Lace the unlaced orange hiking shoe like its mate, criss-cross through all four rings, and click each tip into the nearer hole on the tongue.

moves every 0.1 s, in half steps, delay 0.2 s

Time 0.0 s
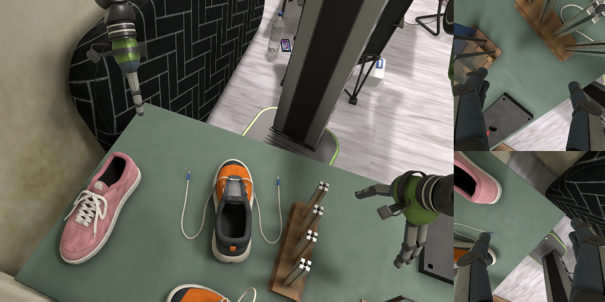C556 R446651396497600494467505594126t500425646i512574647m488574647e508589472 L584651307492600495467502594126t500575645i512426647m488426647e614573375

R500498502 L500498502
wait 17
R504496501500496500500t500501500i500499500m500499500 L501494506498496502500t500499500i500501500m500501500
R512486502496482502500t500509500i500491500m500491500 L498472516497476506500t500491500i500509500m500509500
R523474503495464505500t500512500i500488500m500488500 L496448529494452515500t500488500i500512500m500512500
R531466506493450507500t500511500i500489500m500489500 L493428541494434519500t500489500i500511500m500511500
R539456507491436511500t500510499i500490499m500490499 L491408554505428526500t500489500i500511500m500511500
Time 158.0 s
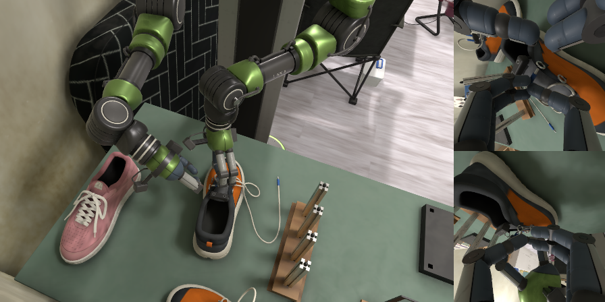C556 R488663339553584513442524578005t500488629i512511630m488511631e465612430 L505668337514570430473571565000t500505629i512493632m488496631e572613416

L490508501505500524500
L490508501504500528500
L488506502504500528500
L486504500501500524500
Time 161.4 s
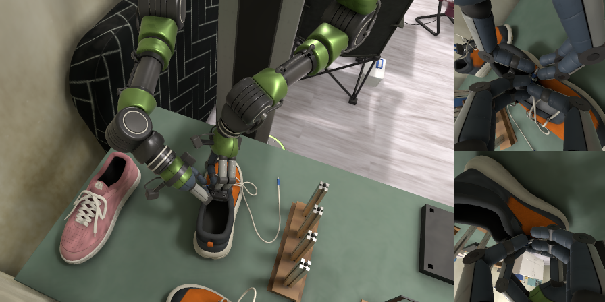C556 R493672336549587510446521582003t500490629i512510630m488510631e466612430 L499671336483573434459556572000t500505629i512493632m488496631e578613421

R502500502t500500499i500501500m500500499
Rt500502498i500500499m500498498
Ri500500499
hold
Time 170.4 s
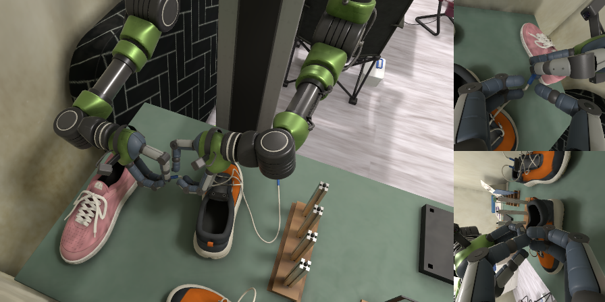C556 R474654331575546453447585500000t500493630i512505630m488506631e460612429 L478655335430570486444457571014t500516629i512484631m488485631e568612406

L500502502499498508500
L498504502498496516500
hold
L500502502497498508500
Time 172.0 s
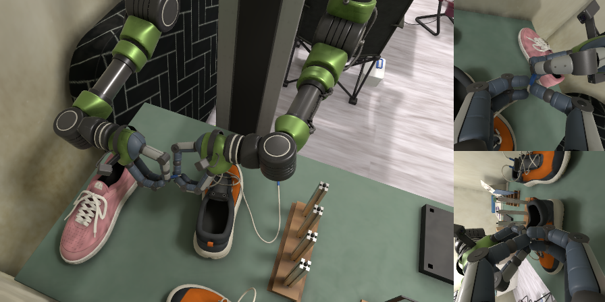C556 R474654331575546453447585500000t500493630i512505630m488506631e460612429 L478656335425564484446454570000t500508630i512492631m488493631e569612407

Lm500506499
Lt500493496i500506497m500503497
Lt500487492i500510495m500506494
Lt500482487i500514492m500510491
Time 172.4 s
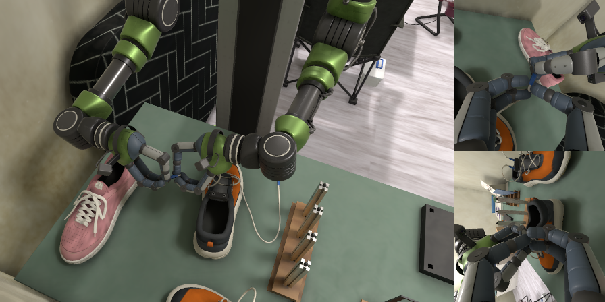C556 R474654331575546453447585500000t500493630i512505630m488506631e460612429 L478656335425564484446454570000t500510630i512492631m488497631e569612407

Lm500510493
Lt500487490i500512493
Lt500487490
hold
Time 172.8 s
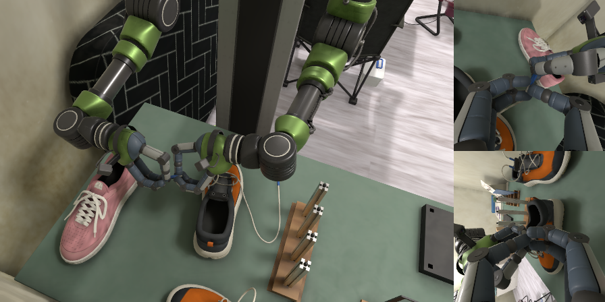C556 R474654331575546453447585500000t500493630i512505630m488506631e460612429 L478656335425564484446454570000t500505628i512493630m488498628e569612407

hold
Rt500501499m500499500
Rt500501500m500499500
Rt500498500i500502500m500501500
Rt500497500i500503500m500503499
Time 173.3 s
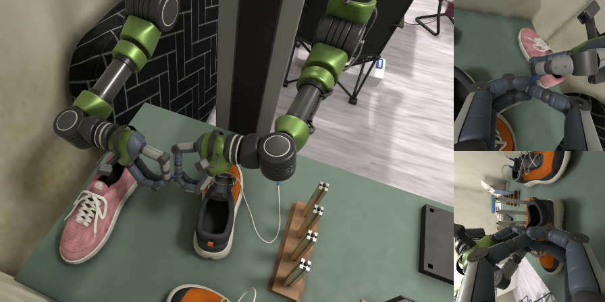C556 R474654331575546453447585500000t500493630i512505630m488506631e460612429 L478656335425564484446454570000t500505628i512493630m488498628e569612407

Rt500495500i500505500m500504499
Rt500492500i500507500m500508500
Rt500494500i500506500m500506500
hold
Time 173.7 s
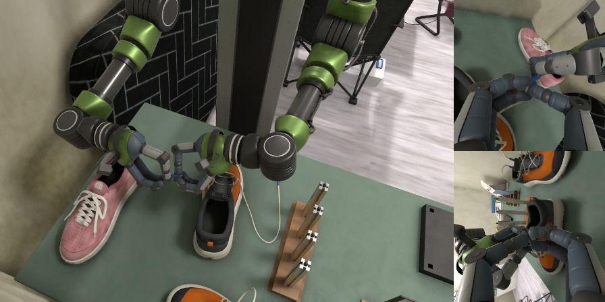C556 R474654331575546453447585500002t500489630i512508630m488509630e460612429 L478656335425564484446454570000t500505628i512494630m488498628e569612407

Ri500503501
hold
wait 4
R496496502
R486494504
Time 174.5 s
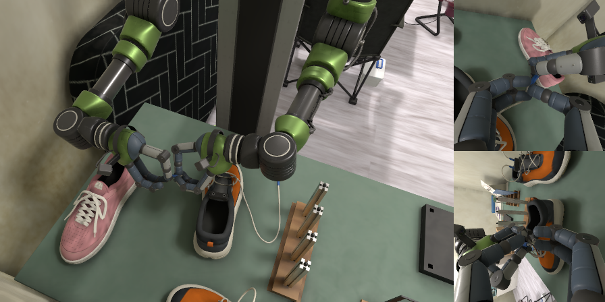C556 R474654331575546453447585500013t500484630i512514631m488514631e460612429 L478656335425564484446454570000t500505628i512494630m488498628e569612407

R477490507
R471488510504500499500
R472486520514502498500 L498488500
R477482539534502496500 L492466499
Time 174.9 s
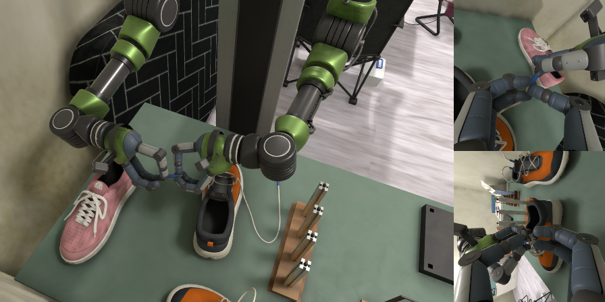C556 R471653332575546453447585500013t500484630i512514631m488514631e460612429 L478656335425564484446454570000t500505627i512494630m488498628e569612407

R481482559550506496500 L483444496
R485482569560508494500 L481430496
R489482570564510496500 L479426495
R494486567564512498500 L479426495
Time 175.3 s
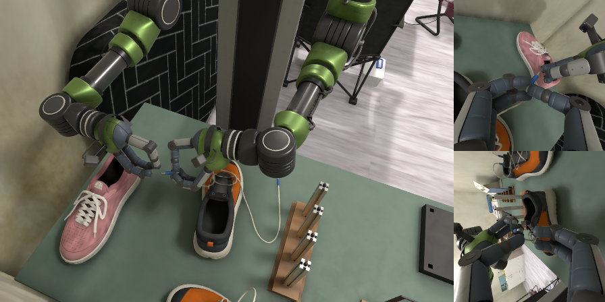C556 R467651338575553461449584518013t500484630i512514631m488514631e461612432 L476650335425564484446454570000t500505627i512494630m488498628e569612407

R502492560565514502500 L479428495
R515500551565514504500 L479428495
R525508539563516506500 L479428495
R536516530564518508500 L479426495
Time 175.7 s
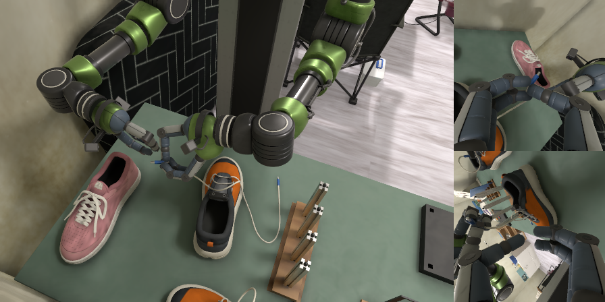C556 R466649350573564479453571552013t500484630i512514631m488514631e466613440 L472638334425564484445454570000t500505627i512494630m488498628e567612405

R543522523562518510500 L481432494500500502500
R549526520560520514500 L485440496
R544524515550518514500 L488448498
R530514510532512510500 L488452498
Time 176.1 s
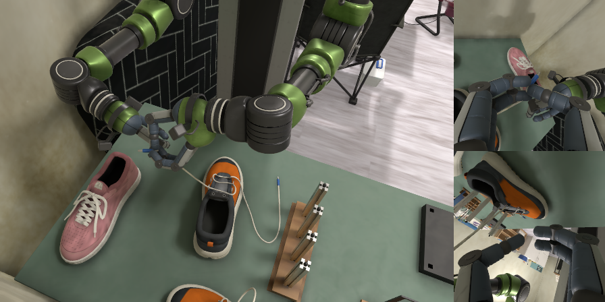C556 R472652355569572498457544579013t500484630i512514631m488514631e469613445 L468626332425564484446454570000t500504627i512494630m488498628e565611402

L490460499
L494476501
hold
hold
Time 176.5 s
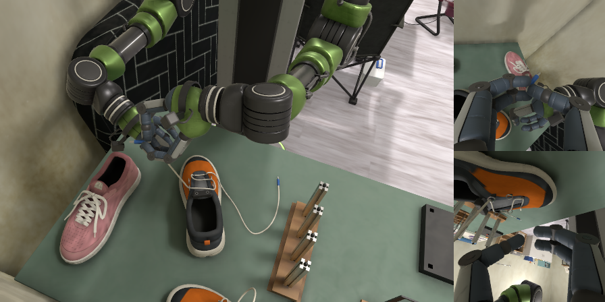C556 R477655357565576507460526588013t500484630i512514631m488514631e469613447 L466619332425564484446454570000t500504627i512494630m488498628e563611400

hold
hold
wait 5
R473516475504510503500t500501500i500499500m500499500 L511512505
R445534449509520507500t500503498i500498499m500498499 L523528505
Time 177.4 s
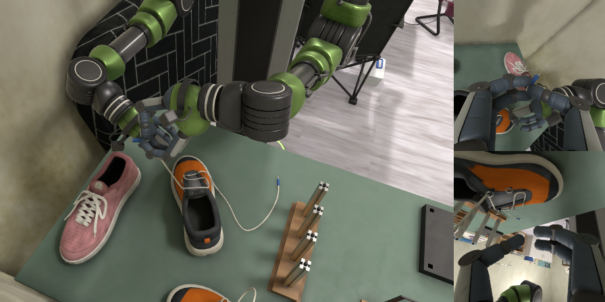C556 R476655357565576507460526588013t500484630i512514631m488514631e469613447 L466618332425564484446454570000t500504627i512494630m488498628e563610399

R428550428511528509500t500503500i500497500m500497500 L531540508
R434562428511530511500t500502499i500499499m500499499 L533544506
R454578437511532511500t500501500i500498500m500498500 L533544508
R476592451511534511500t500501500 L531542508
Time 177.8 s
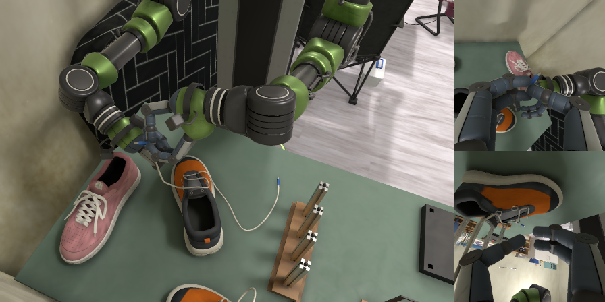C556 R469660350564577504468522592009t500486629i512513630m488513630e466613441 L469621332425564484446454570000t500504627i512494630m488498628e565611401

R497608462511534511500 L523530507
R513612472509532511500t500501500
R520602483507522509500
R521582493503514506500 L502500502
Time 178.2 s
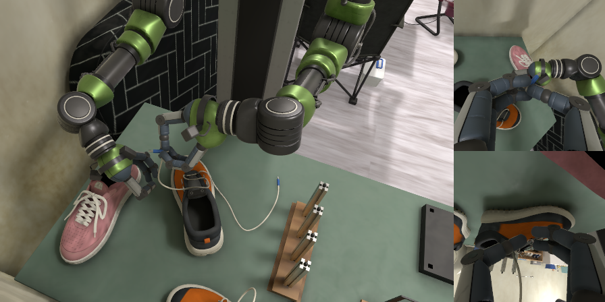C556 R463675340560580498485513598007t500488629i512511630m488511630e463613434 L474629333425564484446454570000t500504627i512494630m488498628e567612405

R502504502501498496500t500499500i500501500 L500498502
R500502500
hold
hold
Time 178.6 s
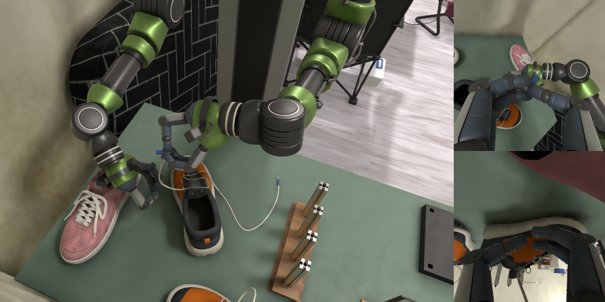C556 R464681338558581496491511599006t500488629i512511630m488511630e463613433 L474629333425564484446454570000t500504627i512494630m488498628e568612405

hold
hold
hold
hold
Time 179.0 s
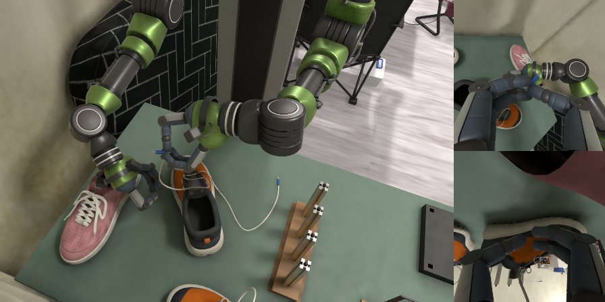C556 R464682338558581497491510599007t500487629i512512630m488511630e463613433 L474629333425564484446454570000t500504627i512494630m488498628e568612405

hold
hold
hold
hold
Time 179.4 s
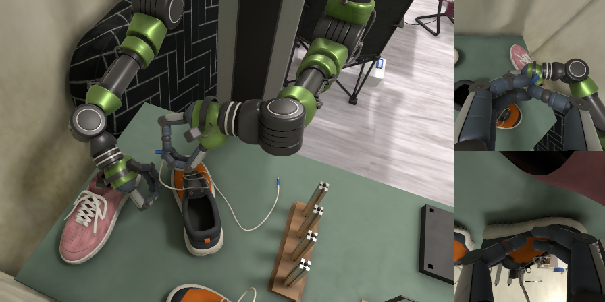C556 R464682338558581497491510599007t500487629i512512630m488511630e463613433 L474629333425564484446454570000t500504627i512494630m488498628e568612405

R508488499490488513500
R514480498481476527500
R518482496477466537500
R518494496477462539500
R515512494479460541500
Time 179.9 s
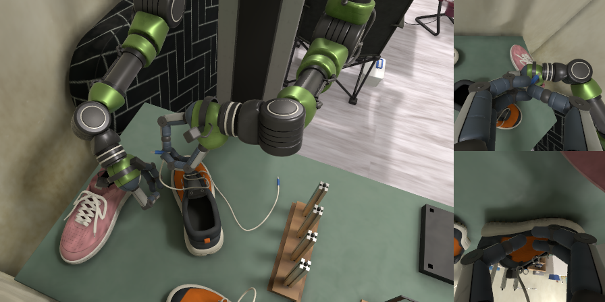C556 R465680337551586496482515597007t500487629i512512630m488511630e464613434 L474629333425564484446454570000t500504627i512494630m488498628e568612405

R513526494481460539500
R513536494486466534500
R514540496489474526500
R512546500494484515500
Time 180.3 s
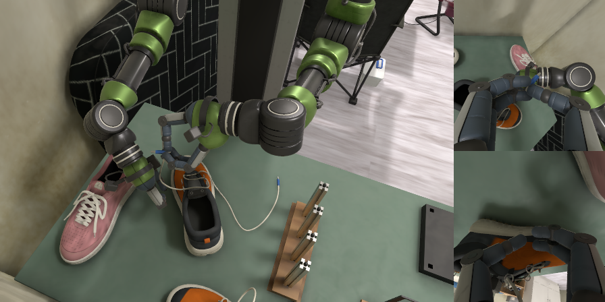C556 R467683336530595495456519588007t500487629i512512630m488511630e465613436 L474629333425564484446454570000t500504627i512494630m488498628e568612405

R512548502
R515544506
R521534507500504500500
R527520509500506500500
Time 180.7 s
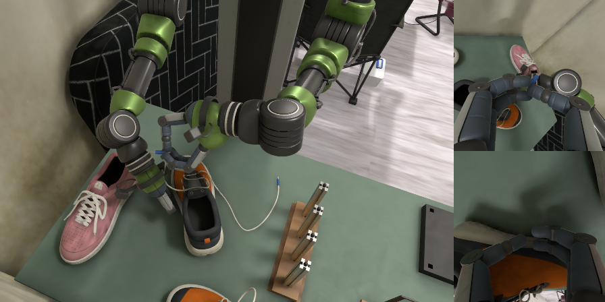C556 R469691336522597494446517582007t500487629i512512630m488511630e466613434 L474629333425564484446454570000t500504627i512494630m488498628e568612405

R531508508500510500500
R533502508500510500500
R535500510500510500500m500501501
R535500510498510500500t500500501m500501502
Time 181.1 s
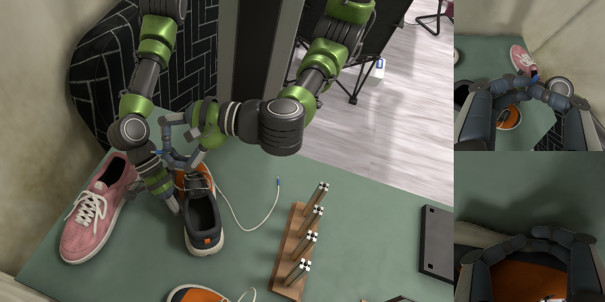C556 R473694337522597493449517584007t500487629i512512630m488511629e466613435 L474629333425564484446454570000t500504627i512494630m488498628e568612405

R535500510498510500500m500502502
R535500510500510500500
R533500508500510500500
R525500507m500502503
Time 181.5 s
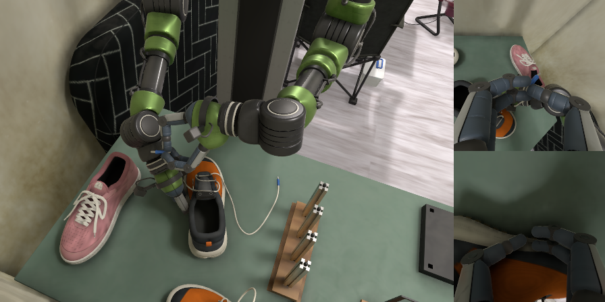C556 R479694338521597492454517587007t500487630i512512630m488510629e467613439 L474629333425564484446454570000t500504627i512494630m488498628e568612405

hold
Rm500502503
hold
Rm500503502
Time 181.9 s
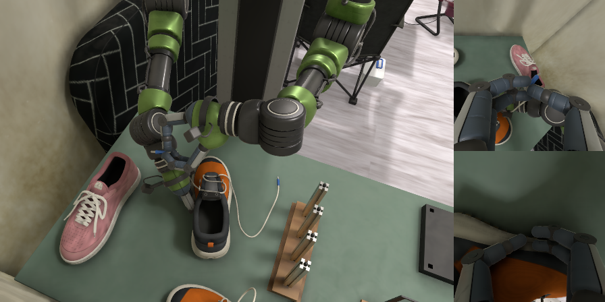C556 R482694339521597491457517589007t500487630i512512630m488511630e467613440 L474629333425564484446454570000t500504627i512494630m488498628e568612405

hold
R506502503
R517502504500502500500
R525502505
R531502506
R525500507
R505496505t500500499m500503503
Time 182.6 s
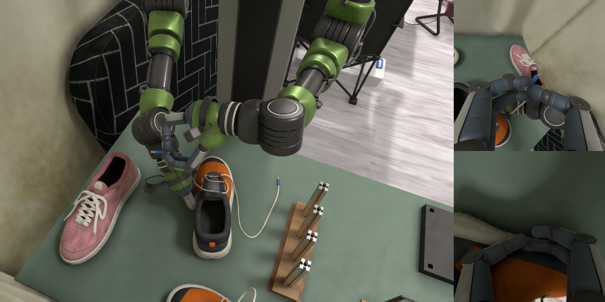C556 R484694339521597491458517589007t500487630i512512630m488511630e468613441 L474629333425564484446454570000t500504627i512494630m488498628e568612405

R480490505m500504503
R458486503
R446476503496498501500m500501500
R440464506492494499500m500498498
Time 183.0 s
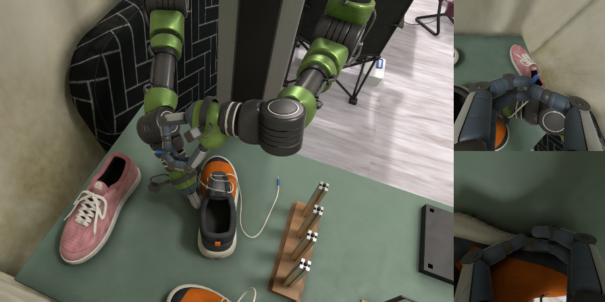C556 R486693340521597491458517589008t500487629i512512630m488513632e468613442 L474629333425564484446454570000t500504627i512494630m488498628e568612405

R437446508485488496500t500500501
R437426512475482493500
R437408514467476492500
R440398518461474493500
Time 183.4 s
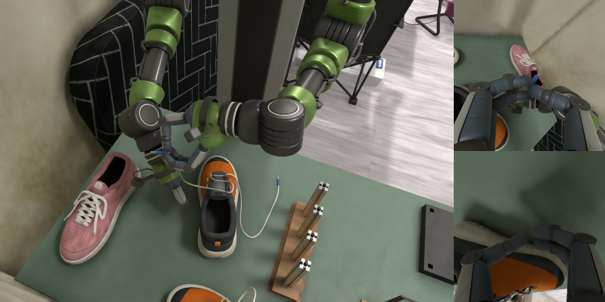C556 R476688340522597488455521587008t500487629i512512630m488513631e468613444 L474629333425564484446454570000t500504627i512494630m488498628e568612405

R440392516457472495500
R445390513457472497500m500499500
R451388508457472497500
R462388503458474499500
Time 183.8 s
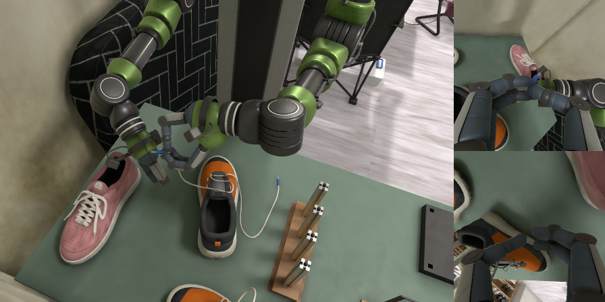C556 R465672342529591471445541573008t500487630i512512630m488512631e471613450 L474629333425564484446454570000t500504627i512494630m488498628e568612405

R473386495456476500500
R486382488454476502500
R494380483454476504500
R501382480454478504500
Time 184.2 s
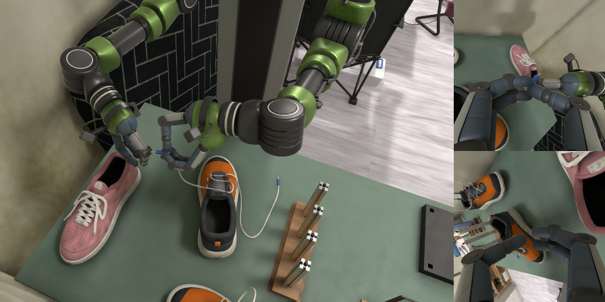C556 R458652342535581454436557551008t500487630i512512630m488512631e472613451 L474629333425564484446454570000t500504627i512494630m488498628e568612405

R508392481460482505500
R522414481472488504500
R534436482484492502500
R546454482
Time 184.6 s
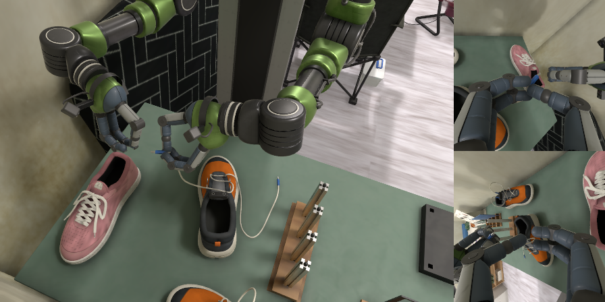C556 R457632339540568439429565526007t500487630i512512630m488512631e471613448 L474629333425564484446454570000t500504627i512494630m488498628e568612405

R545466486
R531480492
hold
hold
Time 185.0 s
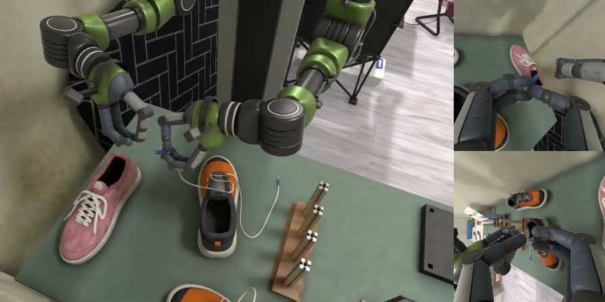C556 R464623335542564436428566519007t500487630i512512630m488512631e471613448 L474629333425564484446454570000t500504627i512494630m488498628e568612405

hold
R503510496500506486500
R509518489501510474500
R512524484502512466500
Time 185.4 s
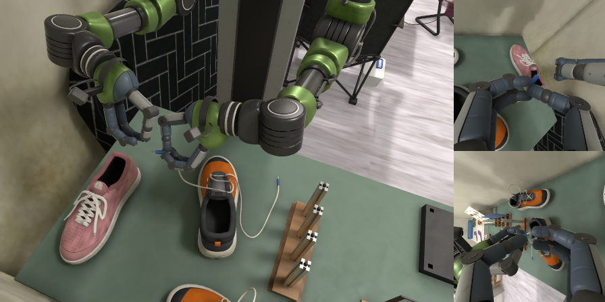C556 R466622335542564436428566519007t500487630i512512630m488512631e471613448 L474629333425564484446454570000t500504627i512494630m488498628e568612405

R512524484500512466500
R512520486501508476500
R515514490
R515506492499502496500
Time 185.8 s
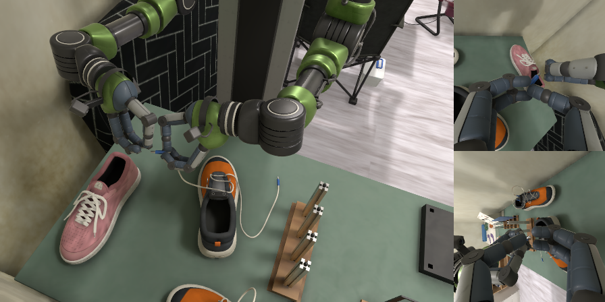C556 R467625332548557433441577524007t500487630i512512630m488512631e471613449 L474629333425564484446454570000t500504627i512494630m488498628e568612405

R515504494
R512502498
hold
hold
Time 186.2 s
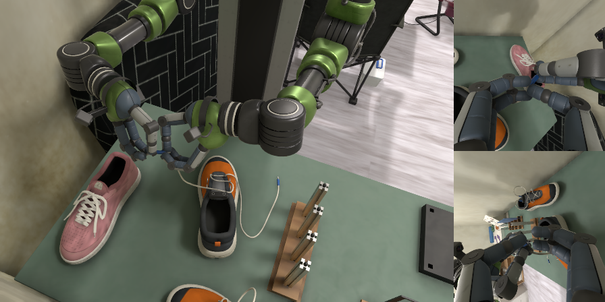C556 R469627330550554432446581525007t500487630i512512630m488512631e471613449 L474629333425564484446454570000t500504627i512494630m488498628e568612405

hold
Rt500505500i500496501m500495500
Ri500495501
Rt500506500i500495500m500495500
Rt500501499i500494499m500495499
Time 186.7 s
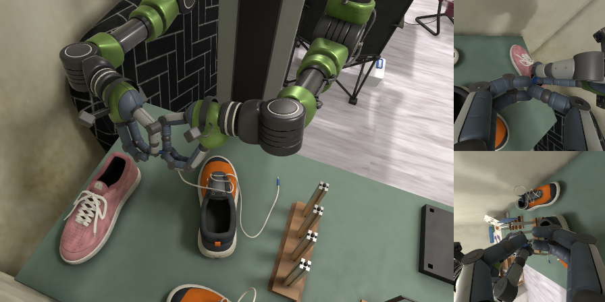C556 R470627330550554432446581525006t500488630i512512631m488511631e471613450 L474629333425564484446454570000t500504627i512494630m488498628e568612405

Rt500502498i500499498m500498498
Ri500500499
Rt500504498i500500499m500498498
hold
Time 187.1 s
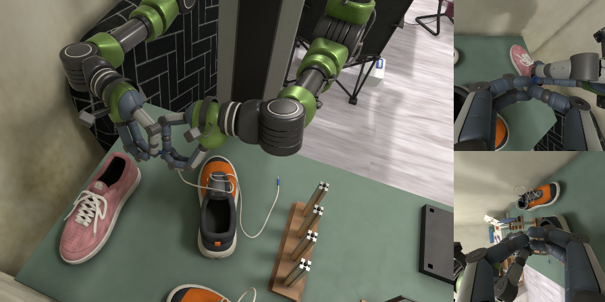C556 R470627330550554432446581525000t500491630i512506630m488507631e471613450 L474629333425564484446454570000t500504627i512494630m488498628e568612405

hold
Rm500497499 Lt500488491
Ri500499500 Lt500492494i500508495m500504497
Lt500502499i500500498m500496500
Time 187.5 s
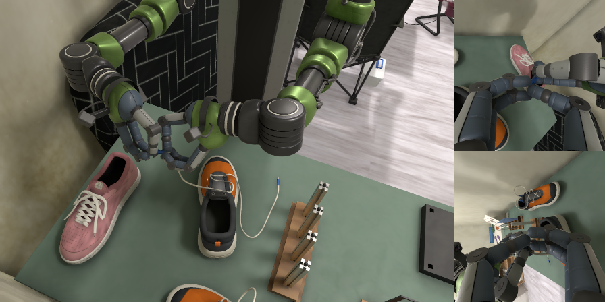C556 R470627330550554432446581525000t500493629i512506630m488507630e471613450 L474629333425564484446454570000t500504627i512494630m488498628e568612405

Lt500510502i500493500m500489502
Lt500511503i500492501m500487503
Lt500511503i500492501m500487503
Rm500497498 Lt500505501i500496500m500494501
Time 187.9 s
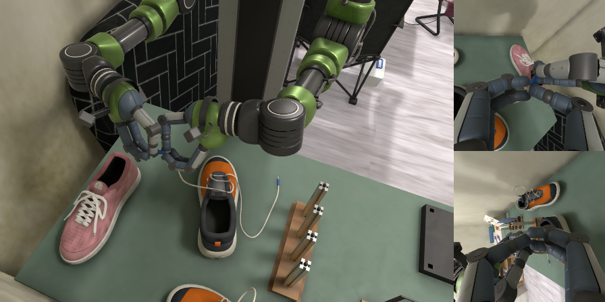C556 R470627330550554432446581525000t500493629i512505630m488507631e471613450 L474629333425564484446454570000t500509628i512491630m488493629e568612405

Lt500501500i500499500m500498500
Lm500501500
Li500501500
hold
